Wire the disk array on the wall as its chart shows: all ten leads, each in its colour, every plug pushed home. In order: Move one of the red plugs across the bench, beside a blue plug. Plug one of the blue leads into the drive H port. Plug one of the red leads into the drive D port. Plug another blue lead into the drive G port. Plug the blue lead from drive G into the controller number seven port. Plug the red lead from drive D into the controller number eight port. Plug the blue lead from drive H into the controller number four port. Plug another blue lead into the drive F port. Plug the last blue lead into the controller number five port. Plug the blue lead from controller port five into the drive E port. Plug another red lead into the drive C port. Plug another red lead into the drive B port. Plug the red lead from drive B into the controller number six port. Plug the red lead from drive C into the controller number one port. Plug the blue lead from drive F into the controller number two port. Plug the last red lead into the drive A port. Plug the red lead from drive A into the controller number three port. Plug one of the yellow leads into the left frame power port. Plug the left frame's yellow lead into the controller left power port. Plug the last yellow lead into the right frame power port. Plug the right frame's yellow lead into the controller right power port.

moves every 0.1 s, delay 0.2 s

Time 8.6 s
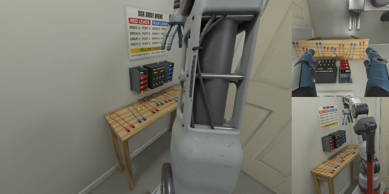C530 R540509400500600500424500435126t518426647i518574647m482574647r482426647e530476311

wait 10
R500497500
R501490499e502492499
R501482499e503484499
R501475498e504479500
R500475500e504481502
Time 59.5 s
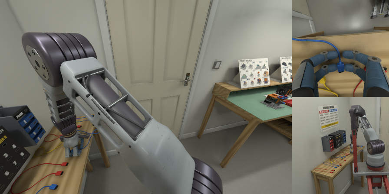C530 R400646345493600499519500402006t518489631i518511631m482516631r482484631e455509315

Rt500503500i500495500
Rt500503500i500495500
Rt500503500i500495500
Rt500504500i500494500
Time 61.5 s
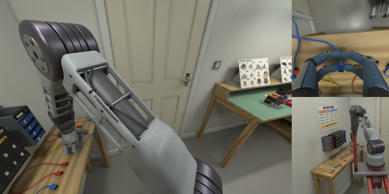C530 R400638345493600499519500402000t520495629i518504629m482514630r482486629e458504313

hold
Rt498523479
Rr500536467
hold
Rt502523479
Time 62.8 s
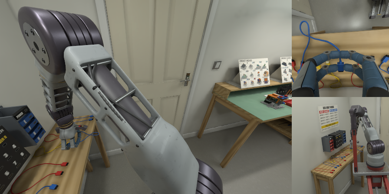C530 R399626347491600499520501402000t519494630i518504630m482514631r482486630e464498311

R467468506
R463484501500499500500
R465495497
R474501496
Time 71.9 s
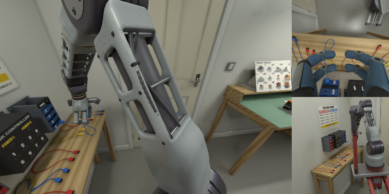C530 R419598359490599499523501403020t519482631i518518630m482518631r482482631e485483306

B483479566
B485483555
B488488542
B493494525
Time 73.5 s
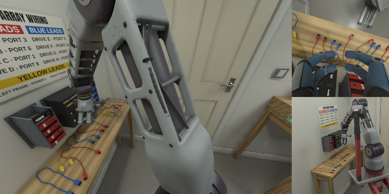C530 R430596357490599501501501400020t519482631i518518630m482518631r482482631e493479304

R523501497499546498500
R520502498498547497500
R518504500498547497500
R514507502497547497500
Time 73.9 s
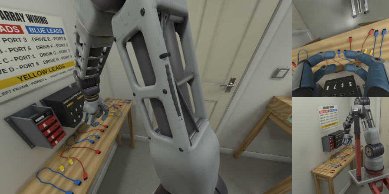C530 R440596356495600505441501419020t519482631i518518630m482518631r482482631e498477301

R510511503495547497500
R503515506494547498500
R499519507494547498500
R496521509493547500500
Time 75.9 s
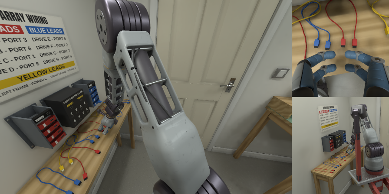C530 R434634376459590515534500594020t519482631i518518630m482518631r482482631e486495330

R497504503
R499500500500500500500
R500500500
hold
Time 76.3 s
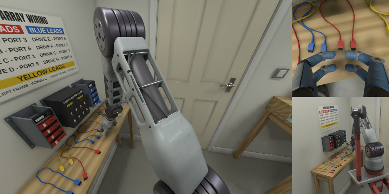C530 R433637378459590516536500593020t519482631i518518630m482518631r482482631e484497332

hold
hold
hold
R500500501
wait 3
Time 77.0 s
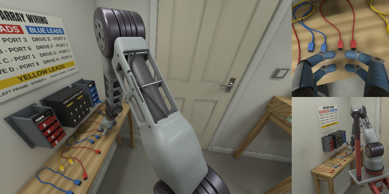C530 R433637378459590516536500593020t519482631i518518630m482518631r482482631e484497332

R497500502500500499500
R492501503
R485503506499500497500
R479505508498500495500
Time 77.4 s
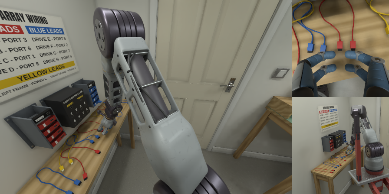C530 R432637379460590516536500593020t519482631i518518630m482518631r482482631e484497332

R476506510498501495500
R477507509498501495500
R481508507
R487510505499500498500
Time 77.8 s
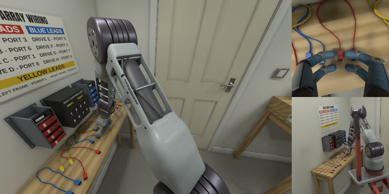C530 R423639382466593513536500593020t519482631i518518630m482518631r482482631e477502333

R492508503500500499500
R495505502
hold
hold
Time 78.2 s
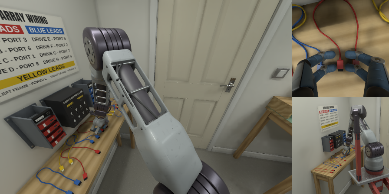C530 R419642384468594513536500593020t519482631i518518630m482518631r482482631e474506335

hold
Rt500501500i500499500m500498500r500502500
Rt500505500i500495500m500495500r500505500
Rm500495500r500505500
Rt500504500i500495500m500496500r500504500
Rt500501499i500496498m500496498r500505498
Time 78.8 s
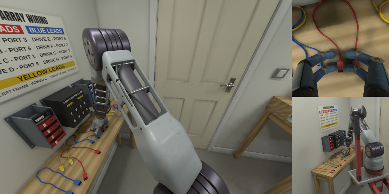C530 R419643384468594513536500593015t519485631i518515630m482515631r482485631e474506335

Rt500501498i500496498m500495497r500505497
R500501500t500502498i500496498m500494497r500506497
Ri500497499m500493497r500507497
R501500500t500502500i500497499m500492497
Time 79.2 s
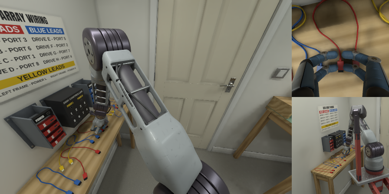C530 R419643384468594513536500593007t519488629i518510629m482514630r482486631e474506335

R505498499t500502500i500497499m500491496r500509496
R511495496499500499500t500502499i500497498r500510495
R522493493498500495500t500498502i500505503m500498500r500502500
R530495490497500492500
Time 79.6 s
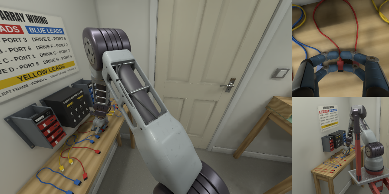C530 R420642384468594513536500593001t519490629i518507628m482514631r482486631e475505334

R529502490495500489500i500505503m500497499r500502499
R523509492495500487500r500503499
R514510496496500489500
R507507498498500493500m500497498r500503498
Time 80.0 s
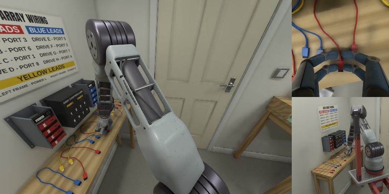C530 R431641380480598507536501593008t519488630i518512630m482514631r482486632e477503333

R502504500m500496498r500504498
hold
hold
Rr500505498
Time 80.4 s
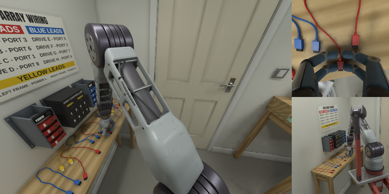C530 R434644379488599505536500593008t519488631i518512630m482513631r482486631e476504334

Rm500495499r500506498
R500503499500500500500
hold
Rr500507498
R500500500m500494498
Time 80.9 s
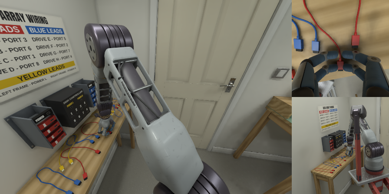C530 R434644379489599505536500593008t519488631i518512630m482513631r482486631e476504334

hold
Rr500508497
hold
R500500500m500493497
hold
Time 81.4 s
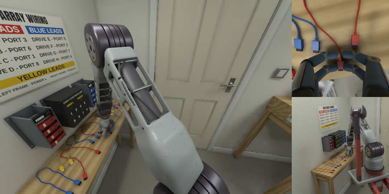C530 R434643379489599505536500593008t519488631i518512630m482514632r482487632e476504334

Rr500508496
Rm500492496r500509496
Ri500501500r500508496
R500501500t500496500i500504500m500496496r500505496
R500503500t500494500i500506500m500499496r500502496
R500503500499500499500r500501496
Rm500500497r500500497
R498501500499500497500r500499498
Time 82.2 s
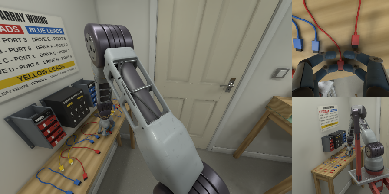C530 R434644379489599504536500593018t519483631i518517631m482514629r482486629e476504334

R497501500498500494500m500501499r500499499
R496502500496500491500m500501500r500498500
R497502501496500489500m500503502r500497502
R497503501497500490500m500503503r500497503
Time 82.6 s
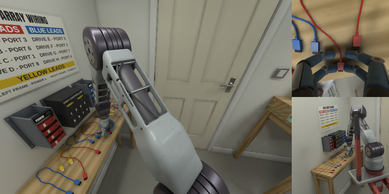C530 R434644379497600501536500593020t519482631i518518631m482515628r482485628e473506335

R498503501498500494500
R499503500499500497500
hold
R500501500
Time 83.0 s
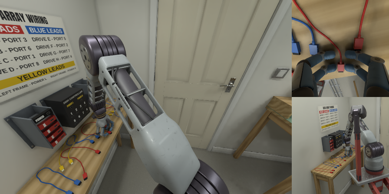C530 R433646379506600497536500593020t519482630i518518630m482518630r482482630e470510336

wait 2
Rt500502500i500498500m500498500r500502500
Rt500505500i500496500m500495500r500505500
hold
Rt500504501i500496501m500495500r500505500
Ri500496501m500501500r500499500
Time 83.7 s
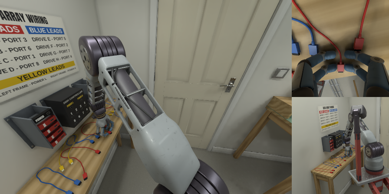C530 R433646379507600498536500593012t519486630i518515630m482515631r482485631e469510336

Rt500503500i500496500
Rt500503500i500495500
Rt500503500i500495500
Rt500503500i500495500
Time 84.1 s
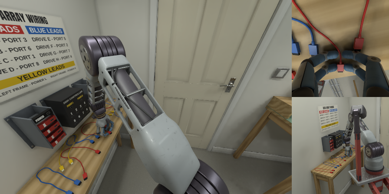C530 R433646379507600498536500593005t519489630i518511630m482516631r482484631e469510336

Rt500503500i500495500
Rt500503500i500495500
R500501500t500504500i500495500
Rt500505496i500491494m500490495r500510495
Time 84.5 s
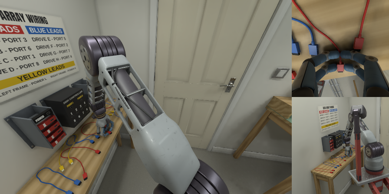C530 R433645379507600498536500593000t519492631i518507631m482516631r482484631e470510335

Rt500515487i500476480m500475483r500525483
Rt500523478i500466465m500466470r500534470
Rt500524478i500466464m500466469r500535469
Ri500466465
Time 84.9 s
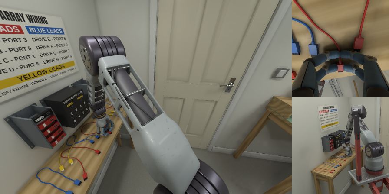C530 R433646379507600498536500593000t519492630i518506630m482514629r482486630e469510336

Rt499524478i500466465m500465469r500536468
R500500500t499525478i500465464m500465468r500536467
R500496500i500465463m500464467
R500492500
R500486500t500525477
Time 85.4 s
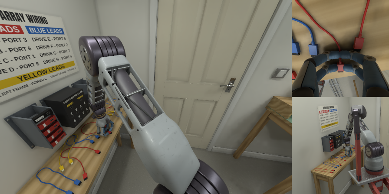C530 R433645379507600497536500593000t518493630i518505630m482514629r482486630e470510335

R500483500
R500484500r500537466
R500489500t500525475i500464461m500464466
R500495500r500537465
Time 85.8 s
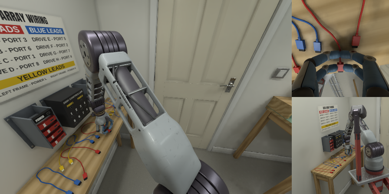C530 R433639379507600498536500593000t519493631i518506631m482514630r482486630e472506333

Rm500463466
Rt499526476i500464462
hold
hold
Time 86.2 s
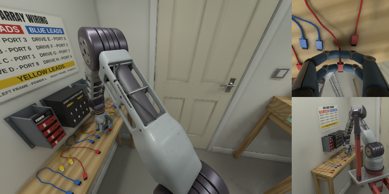C530 R433638379507600498536500593000t519493631i518505630m482514630r482486630e472506333

hold
R501495501
R502489501500498500500
R505478502500496500500
R507468503499494499500
R509455504499492499500
